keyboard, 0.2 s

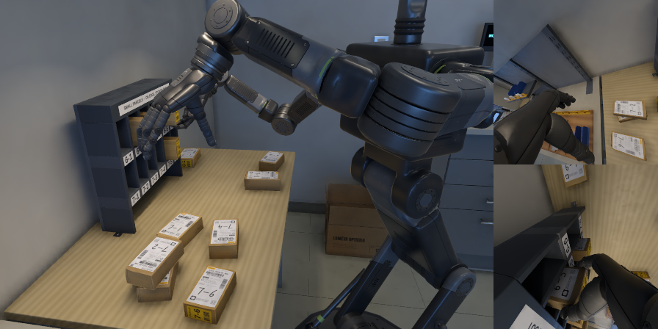R -278 308 1213, -83 2 -56, 1 100 2, 78, tips 14 2 125, 23 95 126, 6 95 125, -10 43 56, -22 42 51. L -128 209 584, 0 100 0, 94 0 33, 96, tips 15 12 123, 21 -106 124, 4 -106 125, -13 -107 122, -28 -104 102. Base. Camera 1412, -1 40 92, 100 3 0

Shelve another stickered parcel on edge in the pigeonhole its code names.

R> f1 thumb 0 -14 0 index 0 7 -1 middle 0 8 0
